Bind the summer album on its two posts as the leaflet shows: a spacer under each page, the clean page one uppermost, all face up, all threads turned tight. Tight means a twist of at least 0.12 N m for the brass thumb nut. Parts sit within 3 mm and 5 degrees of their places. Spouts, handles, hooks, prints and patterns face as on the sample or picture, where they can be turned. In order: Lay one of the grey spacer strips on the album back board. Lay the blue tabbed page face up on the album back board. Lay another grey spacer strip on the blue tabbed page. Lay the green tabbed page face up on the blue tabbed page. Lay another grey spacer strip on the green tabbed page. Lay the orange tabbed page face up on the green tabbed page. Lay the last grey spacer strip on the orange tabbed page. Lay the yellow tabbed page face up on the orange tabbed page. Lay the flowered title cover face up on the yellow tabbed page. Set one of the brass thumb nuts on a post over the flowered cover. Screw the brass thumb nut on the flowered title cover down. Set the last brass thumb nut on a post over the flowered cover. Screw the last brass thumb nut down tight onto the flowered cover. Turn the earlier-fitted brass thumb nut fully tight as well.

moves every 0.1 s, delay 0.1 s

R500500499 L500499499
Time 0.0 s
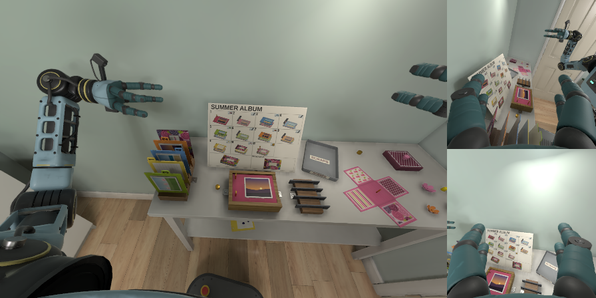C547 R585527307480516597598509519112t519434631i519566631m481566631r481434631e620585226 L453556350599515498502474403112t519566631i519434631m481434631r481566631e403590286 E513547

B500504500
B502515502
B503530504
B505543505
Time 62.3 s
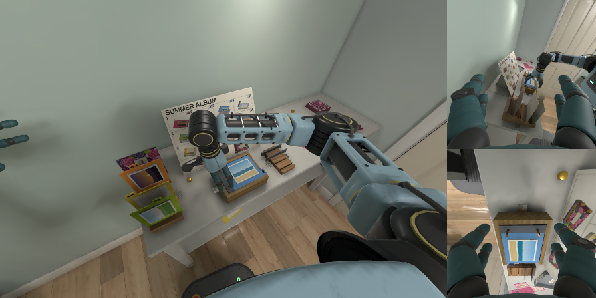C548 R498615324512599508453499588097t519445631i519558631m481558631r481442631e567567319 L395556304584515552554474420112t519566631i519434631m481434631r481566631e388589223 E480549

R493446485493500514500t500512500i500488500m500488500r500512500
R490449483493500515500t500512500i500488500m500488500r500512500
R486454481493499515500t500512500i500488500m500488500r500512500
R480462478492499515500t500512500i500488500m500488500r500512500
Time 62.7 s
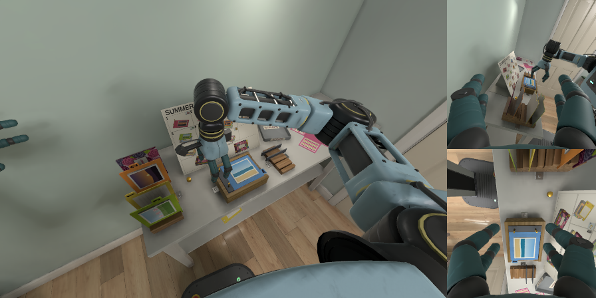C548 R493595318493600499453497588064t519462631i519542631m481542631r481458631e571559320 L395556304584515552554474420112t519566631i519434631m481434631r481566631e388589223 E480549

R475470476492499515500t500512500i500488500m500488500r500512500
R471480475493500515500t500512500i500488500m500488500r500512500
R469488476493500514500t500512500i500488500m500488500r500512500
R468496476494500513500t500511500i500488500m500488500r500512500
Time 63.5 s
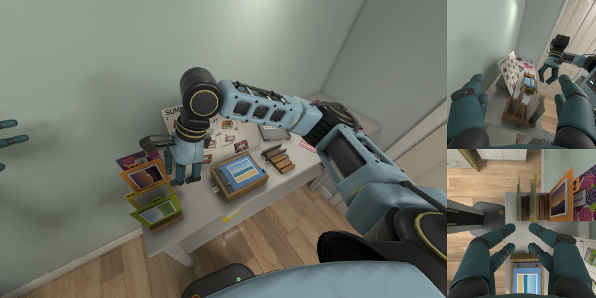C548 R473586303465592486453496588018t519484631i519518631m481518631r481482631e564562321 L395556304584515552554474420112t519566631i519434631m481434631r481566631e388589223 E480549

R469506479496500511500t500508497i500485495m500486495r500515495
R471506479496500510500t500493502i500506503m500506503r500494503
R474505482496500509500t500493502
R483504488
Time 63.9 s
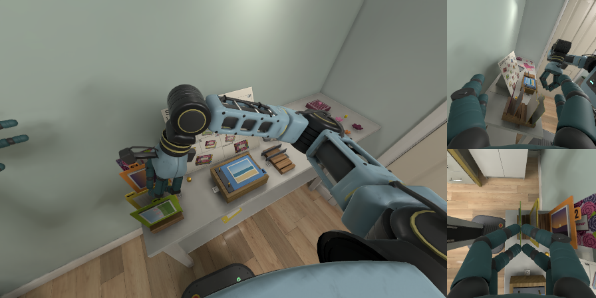C548 R460589296453586481453494588009t519487630i519512630m481512629r481488629e557567320 L395556304584515552554474420112t519566631i519434631m481434631r481566631e388589223 E480549

R492502494499500504500
hold
hold
hold
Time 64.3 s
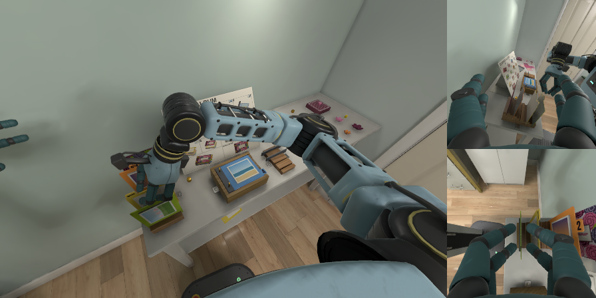C548 R458589294450585480453494588016t519484631i519516631m481516631r481484631e556569320 L395556304584515552554474420112t519566631i519434631m481434631r481566631e388589223 E480549

R502499499
hold
R501502499
R499508498
R497513497
R496516497
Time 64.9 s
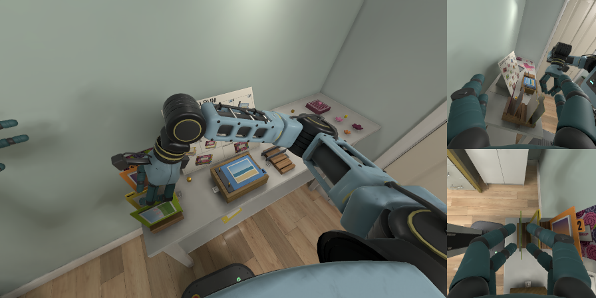C548 R458590294450585480453494588016t519484631i519516631m481516631r481484631e556569320 L395556304584515552554474420112t519566631i519434631m481434631r481566631e388589223 E480549

R495516497
R496516497
R497512497
hold
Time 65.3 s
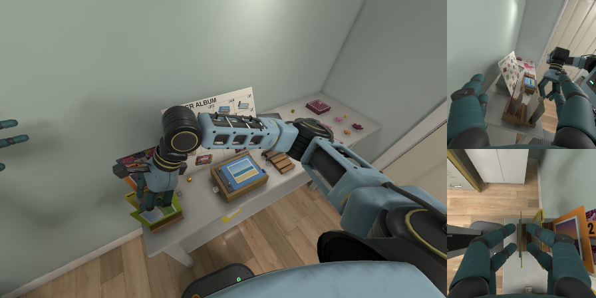C548 R456597293451585480453494588016t519484631i519516631m481516631r481484631e555572319 L395556304584515552554474420112t519566631i519434631m481434631r481566631e388589223 E480549

R500502499
hold
Rt500504500i500495500m500496500r500504500
hold
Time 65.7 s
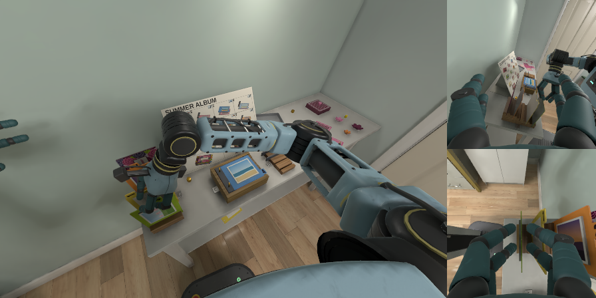C548 R455598293450585480453494588016t519484631i519516631m481516631r481484631e554573319 L395556304584515552554474420112t519566631i519434631m481434631r481566631e388589223 E480549

Rt500504500m500496500r500504500
Rt500504500i500495500m500496500r500504500
Rt500504500i500495500m500496500r500504500
Rt500504500i500495500m500496500r500504500
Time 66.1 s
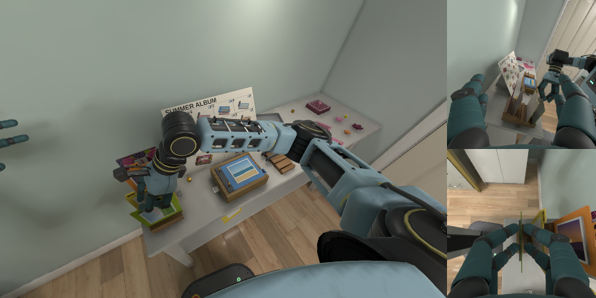C548 R455598293450585480453494588004t519489631i519510631m481511631r481489631e554573319 L395556304584515552554474420112t519566631i519434631m481434631r481566631e388589223 E480549

Rt500504500i500495500m500496500r500504500
Rt500504500m500496500r500504500
Rt500501500i500499500m500499500r500501500
Rt500502499i500495498m500496498r500504498
Ri500495497
Rt500504499i500493498m500494498r500506498
Ri500494498
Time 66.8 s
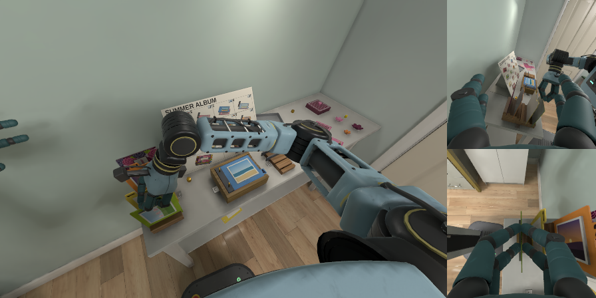C548 R455598293450585480453494588000t519493631i519506632m481507631r481493631e554573319 L395556304584515552554474420112t519566631i519434631m481434631r481566631e388589223 E480549

hold
R502494499t500504498
R502484499i500494497
R504474499499500500500
R508467501498501500500
R519469507495504500500t500503499i500495498
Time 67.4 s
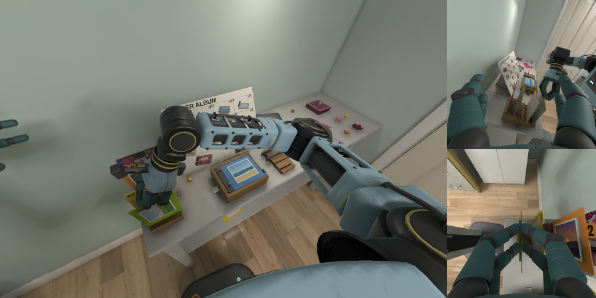C548 R456592293451584480454494588000t519493631i519506631m481507631r481493631e554570320 L395556304584515552554474420112t519566631i519434631m481434631r481566631e388589223 E480549

R534476516491508499500
R547485524487512499500t500502499
R554491529485514499500
R556494532484515498500
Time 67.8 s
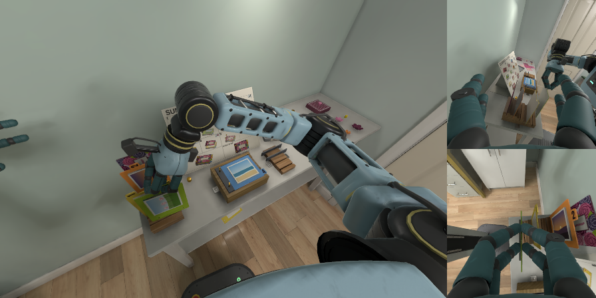C548 R467584298449582476463504593000t519493631i519506631m481507631r481493631e568570319 L395556304584514552554474420112t519566631i519434631m481434631r481566631e388589223 E480549

R556495534483515498500
R556496536482515498500
R555497537482515499500
R553499536482515500500i500496498
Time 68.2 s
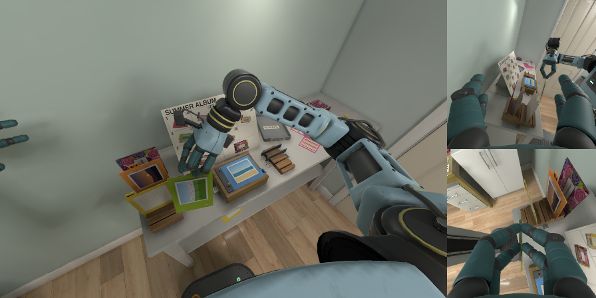C548 R486582310444577469480524595000t519493631i519505631m481507631r481493631e587570312 L395556304584515552554474420112t519566631i519434631m481434631r481566631e388589223 E480549

R548502534483515501500
R543507530483516502500
R537512525483516503500
R532515521483515505500
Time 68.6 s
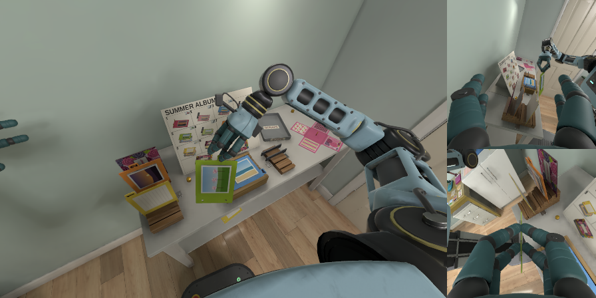C548 R502583321437569465497543590000t519493631i519506631m481507631r481493631e601569303 L395556304584515552554474420112t519566631i519434631m481434631r481566631e388589223 E480549

R527517518484515506500
R525519516484515507500
R523520515484515508500t500502499
R523520514484515508500
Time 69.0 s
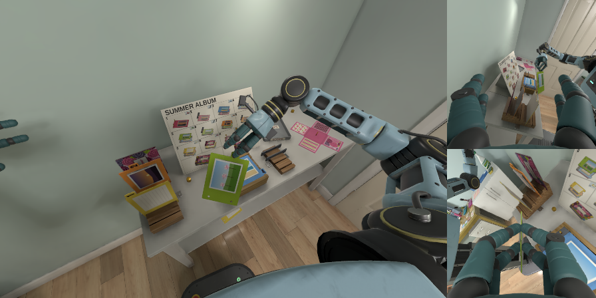C548 R511589328425556465508561579000t519493631i519506631m481507631r481493631e608567294 L395556304584515552554474420112t519566631i519434631m481434631r481566631e388589223 E480549

R523520514484515508500
R523520514484515507500
R522520513484515508500
R522520513484515508500
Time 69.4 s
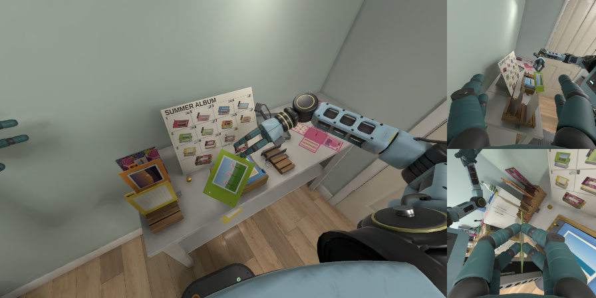C548 R518595333414542469514576564000t519493631i519505631m481507631r481493631e613566289 L395556304584515552554474420112t519566631i519434631m481434631r481566631e388589223 E480549

R522520513485515508500i500497498
R522520514485515507500
R522520514484515507500
R521519513484515508500
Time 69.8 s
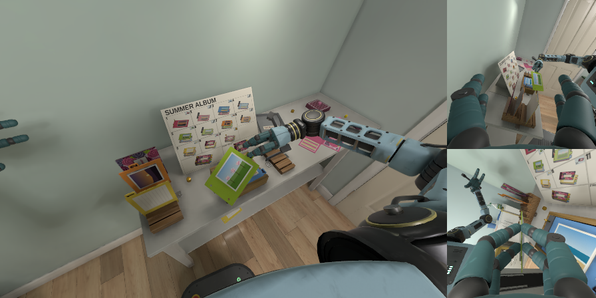C548 R526602338406528479516588546000t519493631i519506631m481507631r481493631e615565286 L395556304584515552554474420112t519566631i519434631m481434631r481566631e388589223 E480549

R521519513484515508500
R521519513484515508500
R521520513484515508500
R521519512485515508500
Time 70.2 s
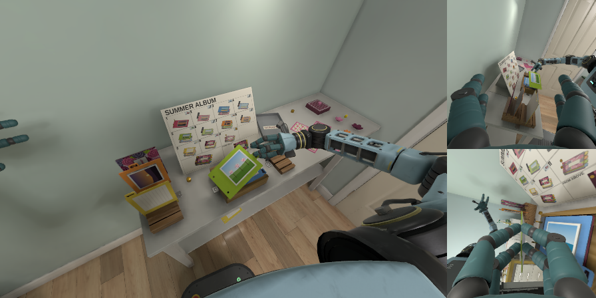C548 R532608343402517490514595527000t519493631i519506631m481507631r481493631e615568284 L395556304584515552554474420112t519566631i519434631m481434631r481566631e388589223 E480549

R520518511486514507500
R516513508489511505500
R509508505493507503500
hold
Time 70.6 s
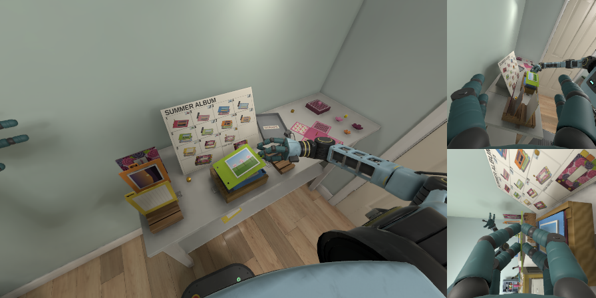C548 R540614348400507506508599507000t519493631i519506631m481507631r481493631e614578278 L395556304584515552554474420112t519566631i519434631m481434631r481566631e388589223 E480549

hold
hold
hold
hold
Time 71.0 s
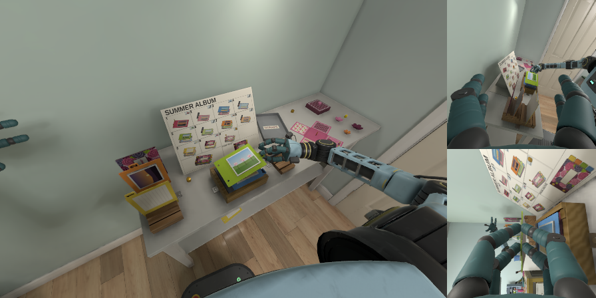C548 R540615348401507507507600506000t519493631i519506631m481507631r481493631e614579277 L395556304584515552554474420112t519566631i519434631m481434631r481566631e388589223 E480549

hold
R501502499e497507498
R501505499e496511497
R501508499e495513496
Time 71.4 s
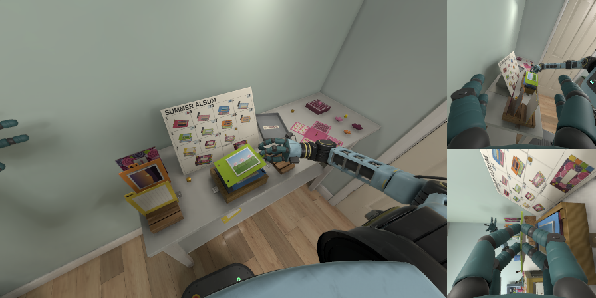C548 R540615348400507507507600506000t519493631i519506631m481507631r481493631e613580277 L395556304584515552554474420112t519566631i519434631m481434631r481566631e388589223 E480549

R501508499e495512497
R501507499e495511497
R500506499e495510497
R500505499e495510498
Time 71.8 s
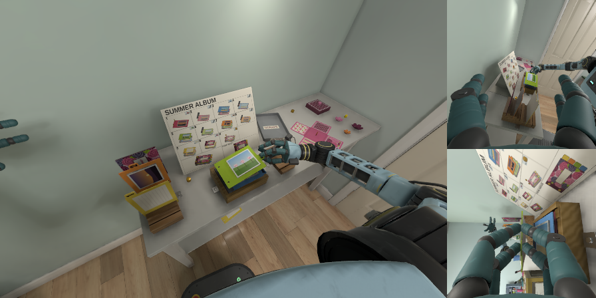C548 R540618348400507507507600506000t519493631i519506631m481507631r481493631e612583276 L395556304584515552554474420112t519566631i519434631m481434631r481566631e388589223 E480549

R500506499e494510498
R501508499e493512498
R501509499499500501500e492513498
R500511499e491514499
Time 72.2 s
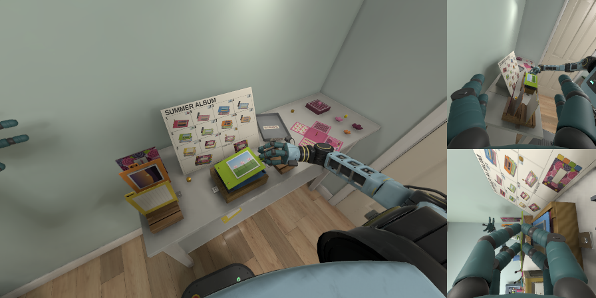C548 R540621348400507507507600506000t519493631i519506631m481507631r481493631e610588275 L395556304584515552554474420112t519566631i519434631m481434631r481566631e388589223 E480549

R500512499499500502500e490514499
R500512499e489514500
R500512499499500502500e489513500
R500508499e492509500
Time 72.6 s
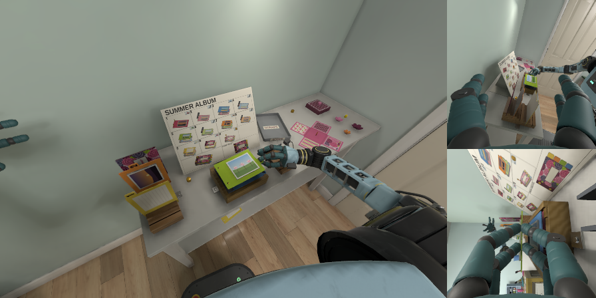C548 R540624348400505507505600505000t519493631i519506631m481507631r481493631e607592275 L395556304584515552554474420112t519566631i519434631m481434631r481566631e388589223 E480549

hold
hold
hold
R501497500
R502495500e499502498
